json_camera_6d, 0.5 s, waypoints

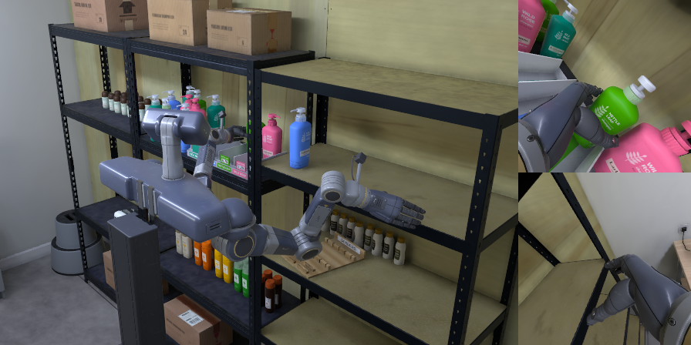R 417 100 1515, 63 22 75, 70 26 -66, 96, tips 15 -12 123, 21 106 124, 4 106 126, -12 106 122, -28 105 102. L -34 -174 2339, 95 12 30, 24 35 -91, 96, tips 12 3 124, 22 -109 123, 3 -114 124, -13 -113 119, -30 -108 100. Base. Camera 1139, 0 -93 -37
{"right": {"position": [0.417, 0.100, 1.515], "rotation": [0.342, -0.940, -0.009, 0.701, 0.262, -0.663], "gripper": 0.096, "thumb": [0.015, -0.012, 0.123], "index": [0.021, 0.106, 0.124], "middle": [0.004, 0.106, 0.126], "ring": [-0.012, 0.106, 0.122], "little": [-0.028, 0.105, 0.102]}, "left": {"position": [-0.034, -0.174, 2.339], "rotation": [0.214, -0.928, -0.304, 0.238, 0.352, -0.905], "gripper": 0.096, "thumb": [0.012, 0.003, 0.124], "index": [0.022, -0.109, 0.123], "middle": [0.003, -0.114, 0.124], "ring": [-0.013, -0.113, 0.119], "little": [-0.030, -0.108, 0.100]}, "base": [0.000, 0.000, 0.000]}

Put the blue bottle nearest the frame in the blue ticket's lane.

{"right": {"position": [0.417, 0.100, 1.515], "rotation": [0.343, -0.939, -0.010, 0.701, 0.263, -0.663], "gripper": 0.096, "thumb": [0.015, -0.012, 0.123], "index": [0.021, 0.106, 0.124], "middle": [0.004, 0.106, 0.126], "ring": [-0.013, 0.107, 0.122], "little": [-0.028, 0.105, 0.101]}, "left": {"position": [-0.086, -0.187, 2.306], "rotation": [0.205, -0.939, -0.277, 0.366, 0.337, -0.867], "gripper": 0.096, "thumb": [0.011, 0.004, 0.124], "index": [0.022, -0.112, 0.121], "middle": [0.003, -0.113, 0.124], "ring": [-0.014, -0.113, 0.120], "little": [-0.030, -0.108, 0.100]}, "base": [0.000, 0.000, 0.000]}
